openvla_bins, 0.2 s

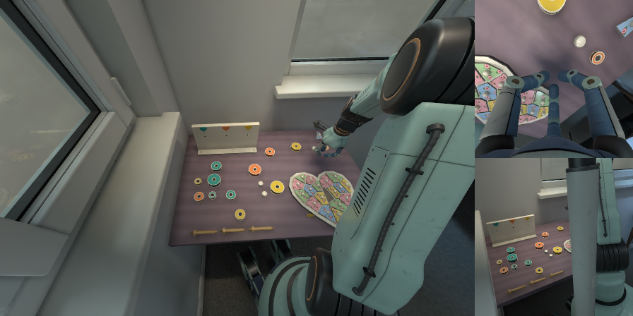R 387 -26 714, 2 50 86, 98 -20 9, 17, tips 0 -16 147, 14 8 146, -14 8 147. Base. Camera 632, 0 -61 -79

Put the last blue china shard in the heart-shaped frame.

141 100 149 139 118 113 29 128 128 128 128 128 128 128 128 128 128 128 128
